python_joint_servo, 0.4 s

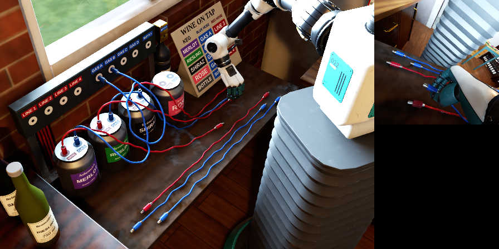R joints -54 72 69 -57 69 28, 62 -502 73, -9 -2 -100, -24 97 0, 8, tips 16 35 124, 22 60 126, 4 57 125, -13 54 122, -27 54 110. Torso joints 452. Base. Camera 710 596 1187, -26 -65 -72, -93 36 1
arm.servo_j([-0.947, 1.263, 1.205, -0.995, 1.199, 0.485])
arm.gripper.move(0.008)
arm.move_thumb(0.016, 0.035, 0.124)
arm.move_index(0.022, 0.060, 0.126)
arm.move_middle(0.004, 0.057, 0.125)
arm.move_ring(-0.013, 0.054, 0.122)
arm.move_little(-0.027, 0.054, 0.110)
torso.move(0.452)
base.move(0.000, 0.000, 0.000)

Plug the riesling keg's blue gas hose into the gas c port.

arm.servo_j([-0.861, 1.277, 1.198, -1.036, 1.347, 0.466])
arm.gripper.move(0.000)
arm.move_thumb(0.019, 0.062, 0.113)
arm.move_index(0.020, 0.043, 0.119)
arm.move_middle(0.004, 0.051, 0.122)
arm.move_ring(-0.012, 0.053, 0.122)
